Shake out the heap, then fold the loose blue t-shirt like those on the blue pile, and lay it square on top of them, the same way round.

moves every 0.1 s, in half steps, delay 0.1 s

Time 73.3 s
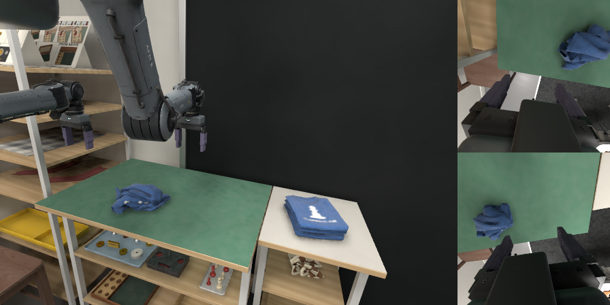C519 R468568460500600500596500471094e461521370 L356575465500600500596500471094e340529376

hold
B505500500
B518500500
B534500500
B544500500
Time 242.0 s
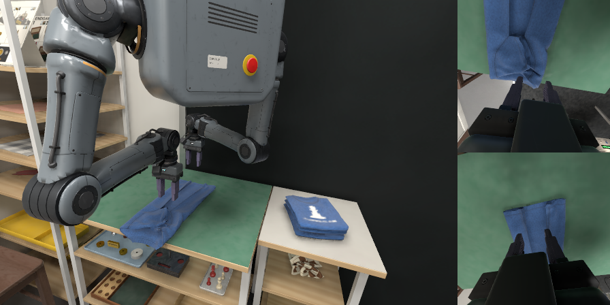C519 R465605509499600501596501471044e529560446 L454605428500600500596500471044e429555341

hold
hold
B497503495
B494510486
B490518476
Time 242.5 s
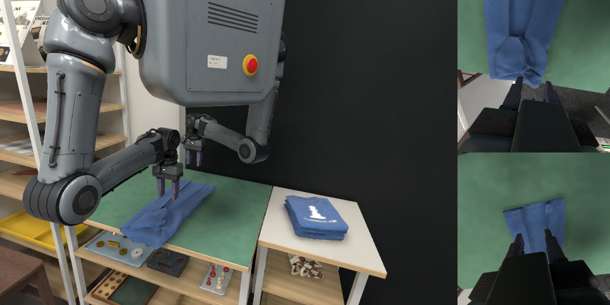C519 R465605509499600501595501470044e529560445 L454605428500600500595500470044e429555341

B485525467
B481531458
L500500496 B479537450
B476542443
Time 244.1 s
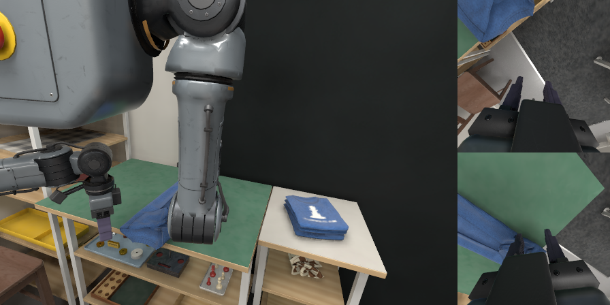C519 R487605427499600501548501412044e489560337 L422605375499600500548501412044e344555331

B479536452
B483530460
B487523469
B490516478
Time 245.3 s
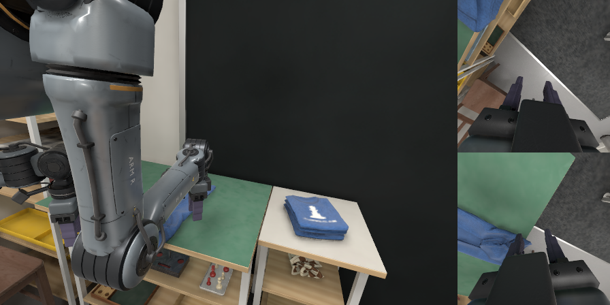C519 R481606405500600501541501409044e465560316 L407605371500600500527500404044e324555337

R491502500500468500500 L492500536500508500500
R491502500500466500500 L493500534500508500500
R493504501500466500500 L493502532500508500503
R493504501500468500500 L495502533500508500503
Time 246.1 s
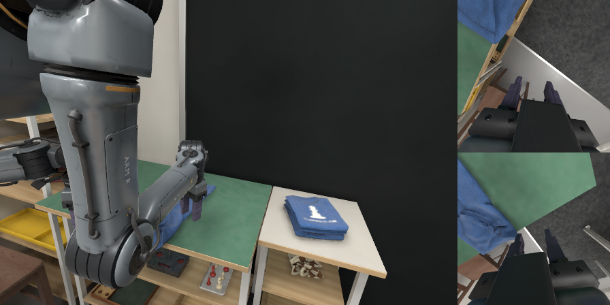C519 R478607405500600500580500440044e463560317 L405606386500600500514500401047e332556333

R490506502500468500503 L498504528500508500500
R488506501500468500496 L498504528500508500500
R489504499500468500494 L500502527500508500500
R489504499500468500500 L501504525500508500500
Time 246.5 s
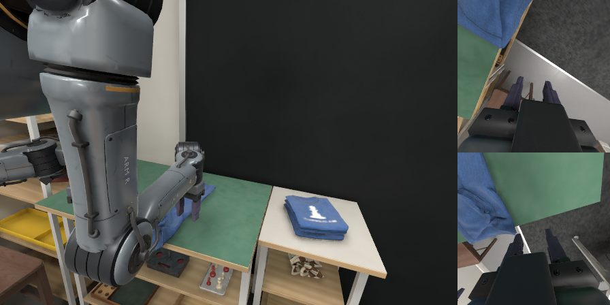C519 R475608405500600500593500462048e462560317 L404607392500600500507500400042e337557333

R488506501500468500504 L501504525500508500500
R487506500500468500500 L502504523502508501500
R487506500500468500500 L504504524502508501500
R487508500500468500500 L505504522501508498500
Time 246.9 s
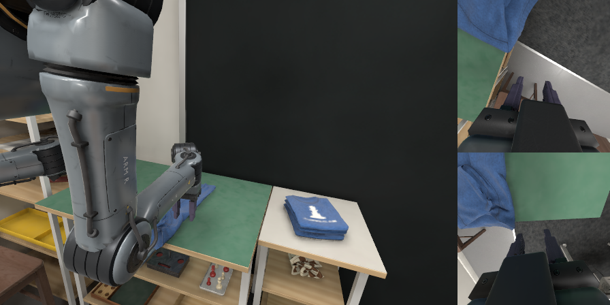C519 R473609405500600500599500487042e462560317 L405607398500600500501500400043e340558335

R488506501500468500500 L506504520501508498500
R489506499501468498500 L506506520502508501500
R488506501501468498500 L506506520502506501500
R487508500501468498500 L507506519503506499500
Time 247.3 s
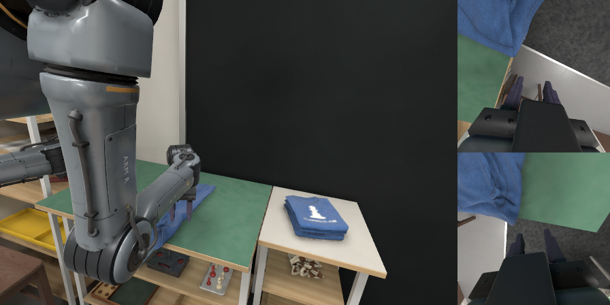C519 R470611405501600501599499512042e462560318 L406609403500600501495501400043e343559338

R485508499501468498500 L507508519503508499500
R485508499501468498500 L507508519503508499500
R486508502503468499500 L508508520503506499500
R487510500501468498500 L509510518503506499500
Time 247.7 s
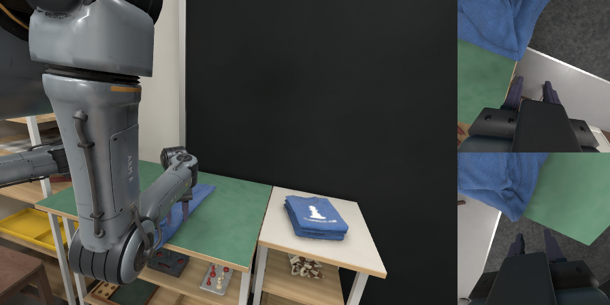C519 R466613405502600502593497537042e464560318 L407610407501600503489503401043e345559341

R485510499501468498500 L509512518503506499500
R482510500503468499500 L507512517502506501500
R482510500501468498500 L508514515502508501500
R483512498501468498500 L510514516503508499500
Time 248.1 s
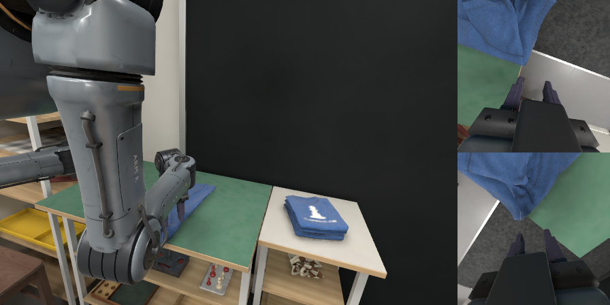C519 R463615405503600504581495559042e466560318 L409613411501600504484504401043e346560345

R482512500501468498500 L510514516503506499500
R482510500501468498500 L511514514503506499500
R481510502503468499500 L511514514503508499500
R480512499503468499500 L512516512503508499500
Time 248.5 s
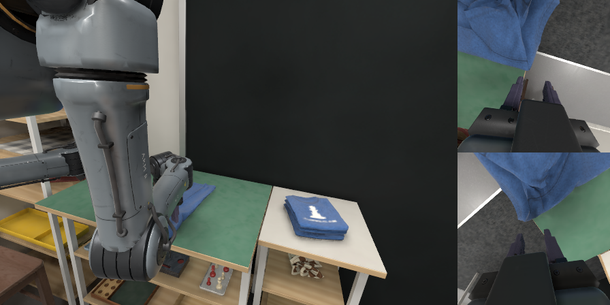C519 R459617405504600505564494577042e470560319 L412616415501600506479506402043e347560349

R480514499501468498500 L513516511503506499500
R480512499501468498500 L513516511503506499500
R481510502501470498500e523496518 L513516511503506499500
R485510499500476500500e521496517 L512512508500506500500
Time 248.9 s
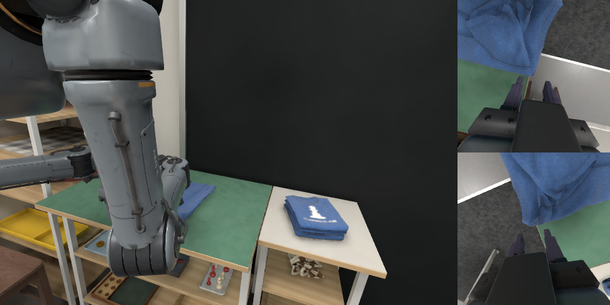C519 R455620405503600508542492590042e475559320 L414620417502600508474508404043e347560353

R491508500500484500500e514498509 L509508504500504500500
R495504497500492500500e505500503 L506504501
Re500502500
hold
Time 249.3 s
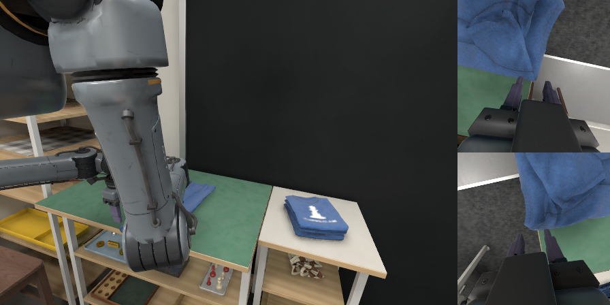C519 R452622405503600508530491595042e478559323 L416622418502600508471509405043e348560355

L499500502
R500502500500500500504 L499502502
R500516500 L499516502
R500530500500500500510 L499532502
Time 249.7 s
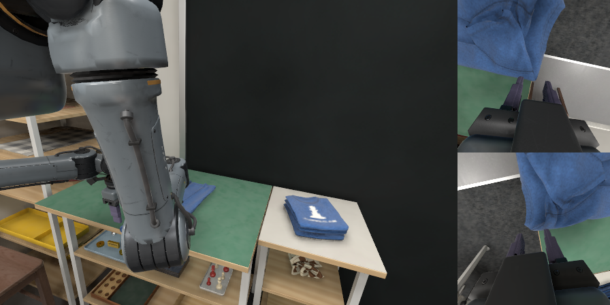C519 R452622405503600508530491595042e478559323 L416622418503600508471509405043e348560355

R500540500 L500540504
R498546499 L500544504
R500542500 L498540504
R502532501 L498532504
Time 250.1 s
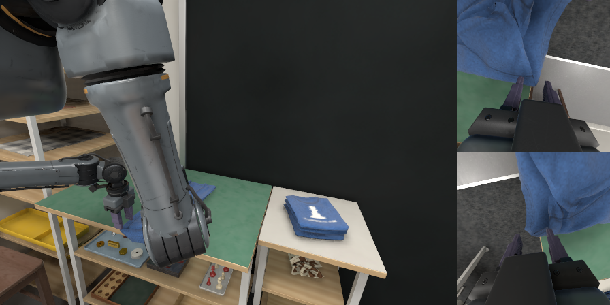C519 R452631405503600508530491595052e486557326 L416631419502600508471508405043e347560358

R499520502 L501522503
R501510503 L502512501
R500504500 L500504500
hold
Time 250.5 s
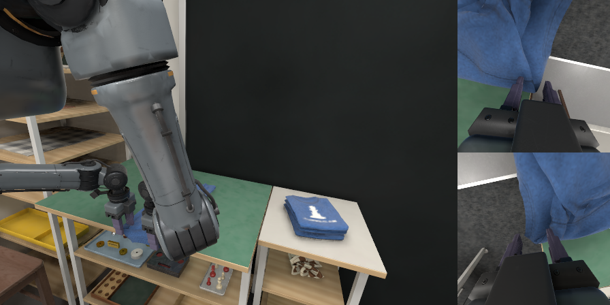C519 R452636406503600508530491595052e488556328 L416636420502600508471509405043e347559360

hold
hold
hold
R500502500 L500502500
L500506500
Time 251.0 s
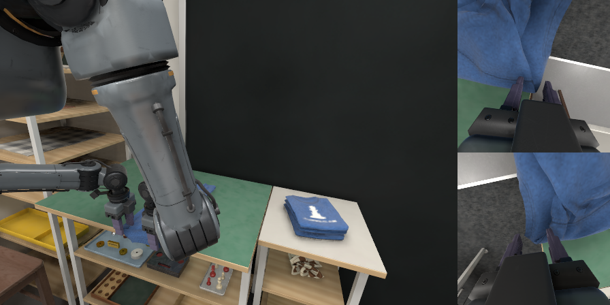C519 R452636405503600508530491595052e489556328 L416636420503600508471509405043e347559360

R502502501 L502506501
R502502501 L502506501
R500502500 L500506500
R499502502
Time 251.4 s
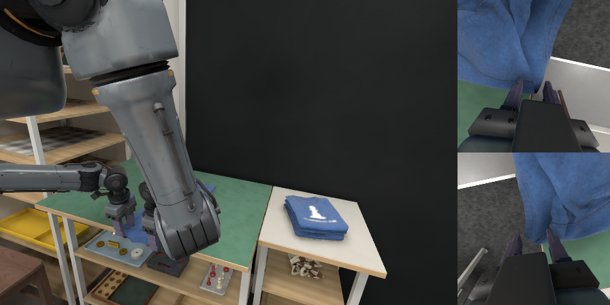C519 R452636405503600508530491595052e489556328 L416637420503600508471509405043e347559361

R499504502 L500504500
R499502502502498501491 L500504500500502500492
R501500503 L499504502
R502500505500500500483 L501502503500500500486
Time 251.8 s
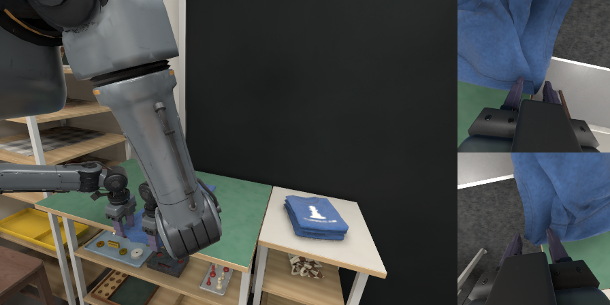C519 R452637406503600509529491595052e489556328 L416638420503600509470509405042e347559361

R501500507 L502502505
R503498508500500500479 L501502507500500500481
R504498506 L501504503
R502500505500500500490 L500506500497500501490
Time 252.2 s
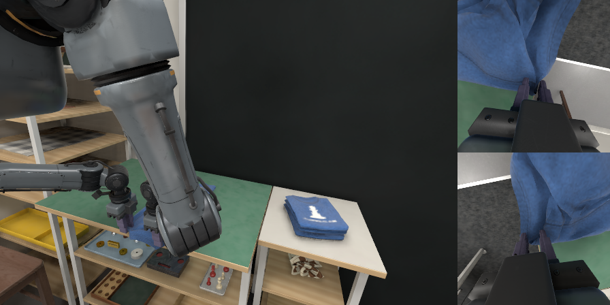C519 R453637407503600509529491595026e489556329 L417637422503600509470510405021e348559362

R501504507500500500490 L499506502497500501490
R502506505500500500492 L500506500499500502493
R502506505500500500492 L501506503500500500493
R502504505 L499506502
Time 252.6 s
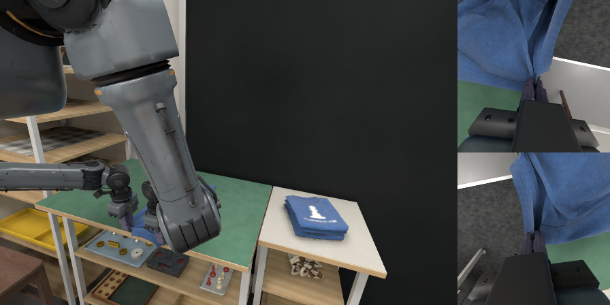C519 R453637409503600509529491595008e489556331 L417637423503600509470510405007e348559362

R504504506 L499504502
R505504509 L501506503
L501504503
R504502506
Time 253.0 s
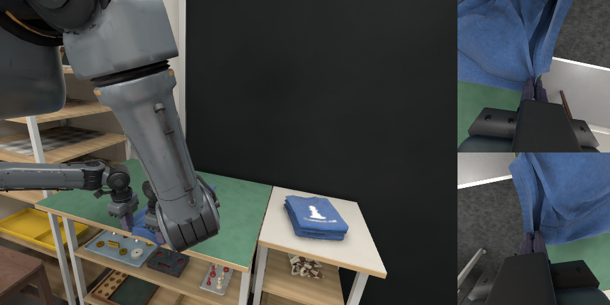C519 R453637410502600508529491595008e488555332 L417637423503600509470509405007e349559363

hold
hold
hold
R501500503500500500500
hold
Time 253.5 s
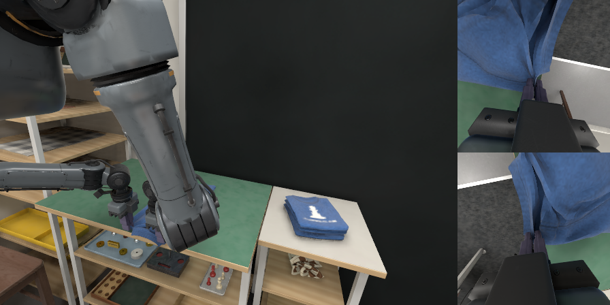C519 R453637410502600508529492595008e488555332 L417637423503600509470509405007e349559363

hold
hold
R500500500500500500500
hold
hold
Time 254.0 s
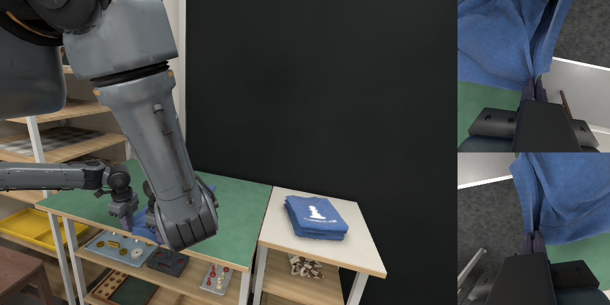C519 R453637410502600508529492595007e488556332 L417637423503600509470509405007e349559363

hold
hold
R500500500
hold
hold
hold
R502500501500500500517
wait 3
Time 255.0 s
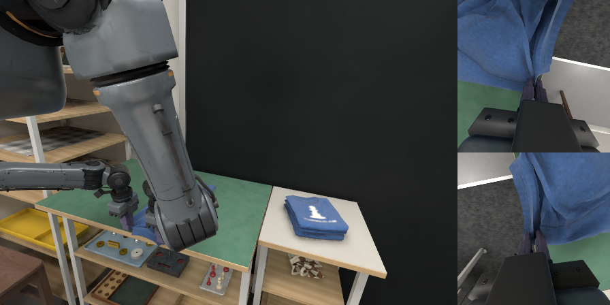C519 R453637410502600508529492595019e488556332 L417637423503600509470509405007e349559363

hold
R500500500
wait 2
R502492501503500499507
R503484504505502498517
R503478499505502498500
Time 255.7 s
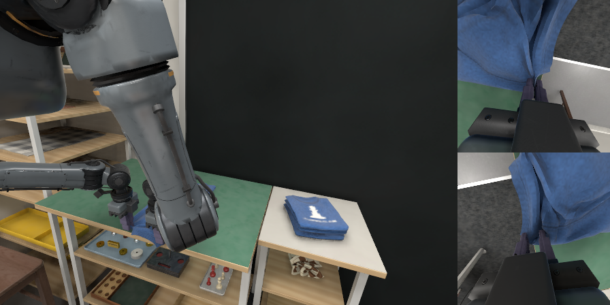C519 R453636410502600509529491595024e488556332 L417637424503600509470509405007e349559363

R502476496508502497527
R500478491511500496500
R498484486513500495522
R496488476516500494500
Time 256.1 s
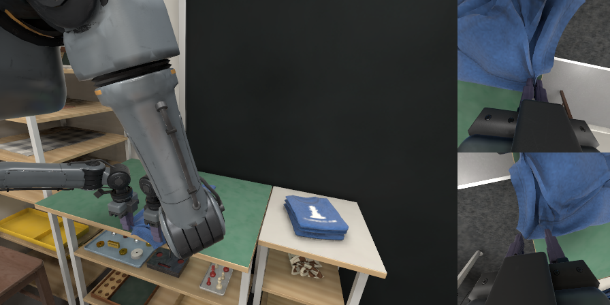C519 R453631409505599515529484594051e492555328 L417637424503600509470509405007e349559363

R493490468515500496504
R493494472512500497500
R494498480508500497500
R499498488
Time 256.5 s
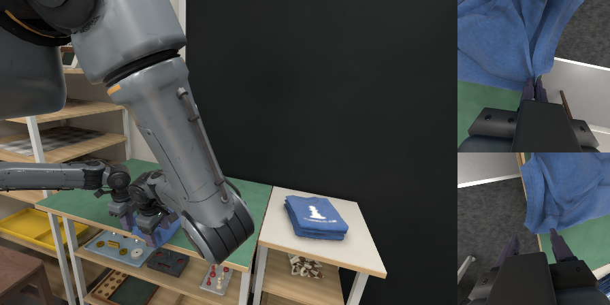C519 R452629403508596526529473592064e502552324 L417637423503600509470509405007e349559363

R500500496
hold
hold
R500500500502500501500
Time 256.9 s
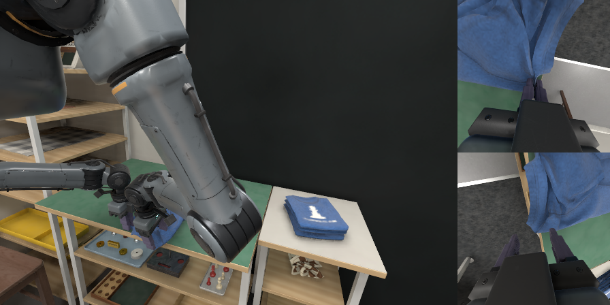C519 R451629402509596527529472592064e504551324 L417637424503600509470509405007e349559363

R500504500507500499500
R500508500511500496500
R500508500511500496500
R501510498512500497500
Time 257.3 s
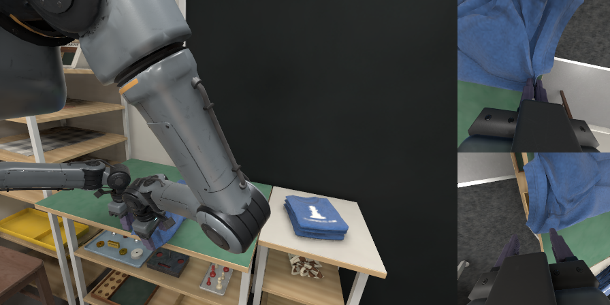C519 R451630402510594532528466590064e508549326 L417637424503600509470509405007e349559363

R501510498512500497500
R502510501512498497500
R499510502511498496500
R502510501509500495500
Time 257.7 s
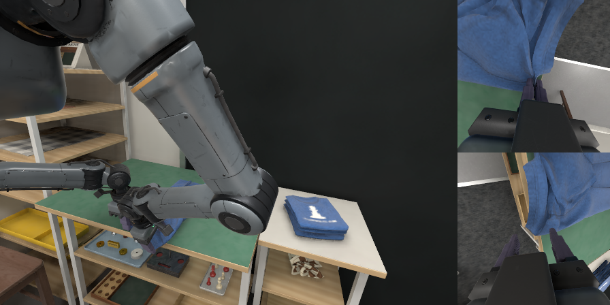C519 R451632402512590541527457586064e512545332 L417637424503600509470509405007e349559363

R500510500510500498500
R501510503510500498500
R501510503507500499500
R501508503503500499500
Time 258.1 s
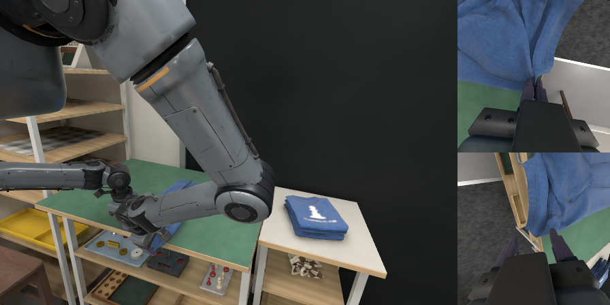C519 R451634403514587547526451583064e513543337 L417637424503600509470509405007e349559363

R503508504
R502510505
R502510505
R503510504
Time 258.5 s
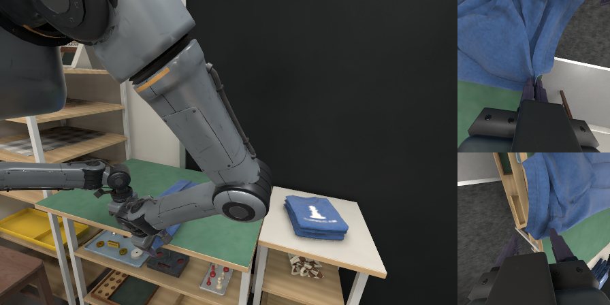C519 R452636404514587548526450583064e512544338 L417637424503600509470509405007e349559363

R502510505
R502510505
R504508506
R502506505
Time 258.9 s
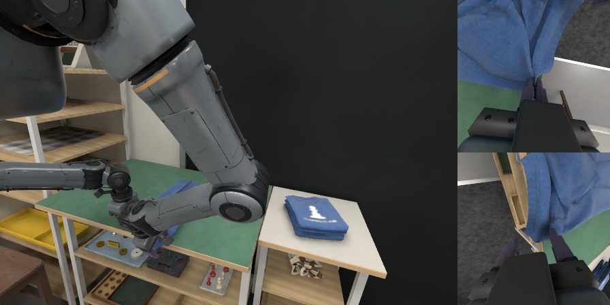C519 R452638405514587548526450583064e511544338 L417637424503600509470509405007e349559363

R501504503
hold
hold
R504498502500500500490
R505496504501500498479
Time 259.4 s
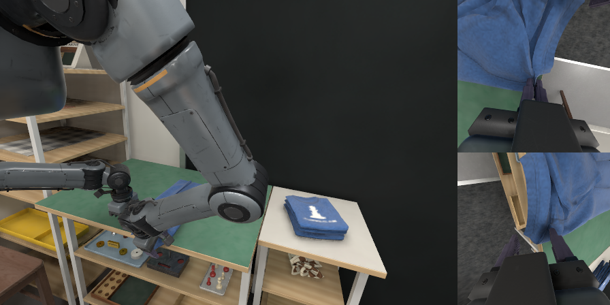C519 R452639405514587548526450583064e510545338 L417637424503600509470509405007e349559363

R504496506
R501496507500500500472
R503496508
R504496506500500500490
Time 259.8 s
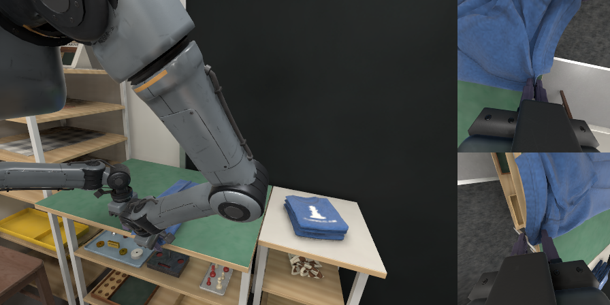C519 R453638407515586548525450583032e510544339 L417637424503600509470509405007e349559363

R504496506
R503496508500500500490
R503496508500500500490
R502496505500500500494
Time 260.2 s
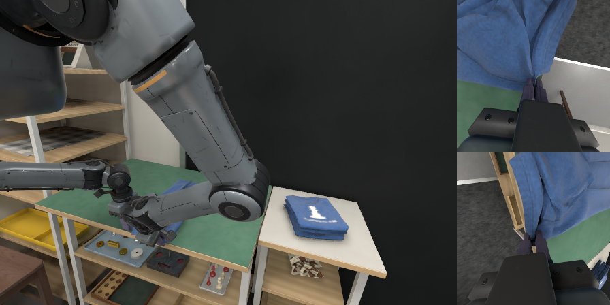C519 R454637409515586548525450583013e511544339 L417637424503600509470509405007e349559363

R502496505500500500494
R503498504
R501500503
hold
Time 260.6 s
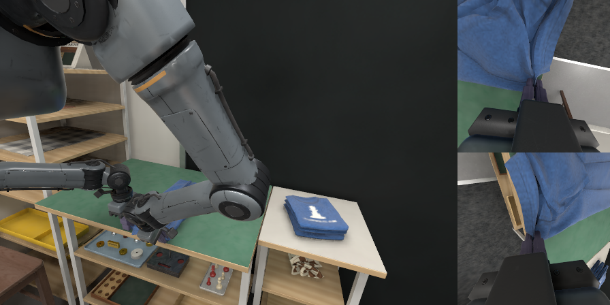C519 R454636410515586548525449582006e511544339 L417637424503600509470509405007e349559363

R500502500498500499490
hold
hold
hold
hold
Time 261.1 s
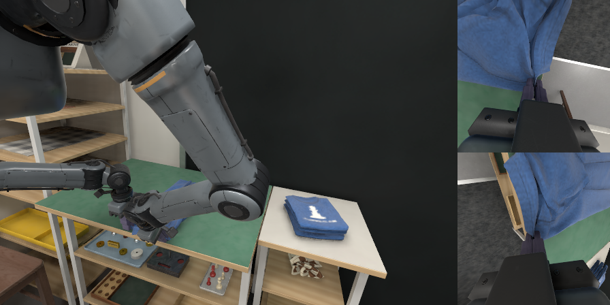C519 R454636410515586548525450583005e511544339 L417637424503600509470509405007e349559363

R498500495492500503500 L500500496507498499500
R497496492484500506500 L499494493515498496500
R494492486476500508500 L495488487523500493500
R492488479473500509500 L492482479527500491500
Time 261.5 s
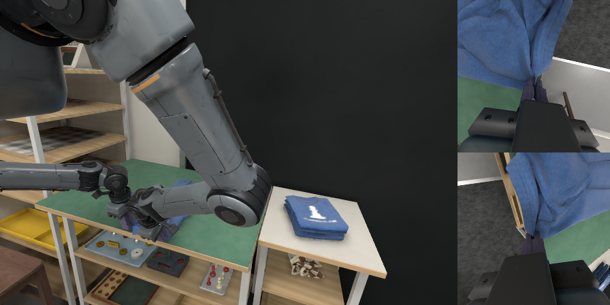C519 R454635409513590541527457586005e510545337 L417636423505598517471518406007e345559363

R493484472479500508500 L489480468519500493500
R491482467488500503500 L488480461
R489480457493500501500 L488480452
R484480446495500502500 L484480446497500501500
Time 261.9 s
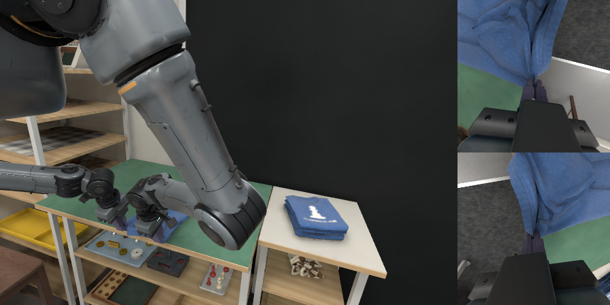C519 R452631403509595529528470591004e506549328 L415631415508596528472529408007e331557364

R479480437495500502500 L482480440
R480478435 L483478439496500500500
R481476438496500500500 L481476442495500502500
R484476441495500502500 L484474446495500502500
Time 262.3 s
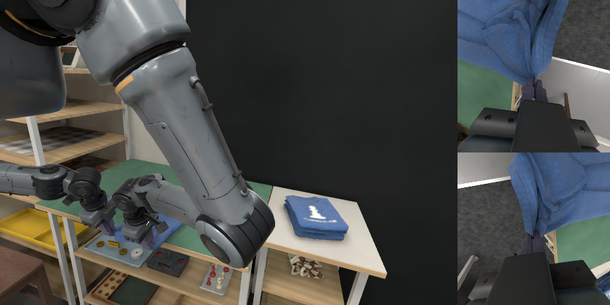C519 R448627391507596526528473592004e508550320 L411627404508596526472527408007e323555361

R483474447495500502500 L483474447495500502500
R485472448495500502500 L483472447495500502500
R483470447495500502500 L485470448495500502500
R485470448493500501500 L486470451495500502500
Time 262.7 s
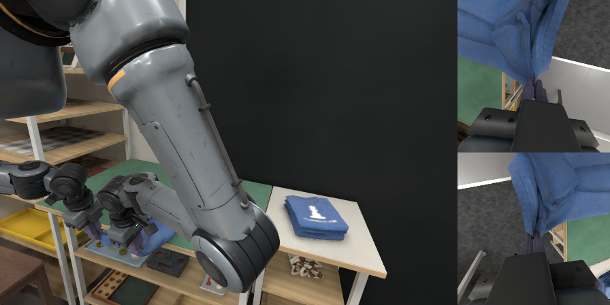C519 R444620377506597522529477593004e508550311 L407620390507597521471522407007e317552359

R486468451493500501500 L486468451495500502500
R483468452495500502500 L485468453494500504500
R489474464496500500500 L490474462
R496482476 L494482475497500501500
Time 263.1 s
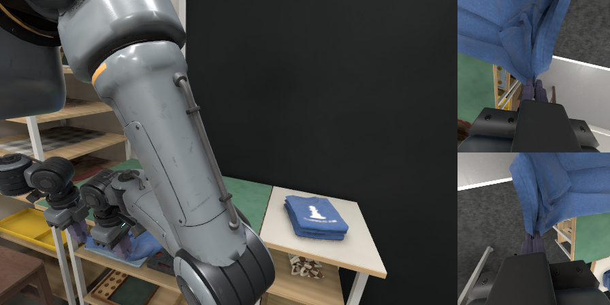C519 R440613366505598518529482594004e505550300 L404613379505598517471518406007e312550359

R496490489497500501500 L496490489
hold
L500500500
hold
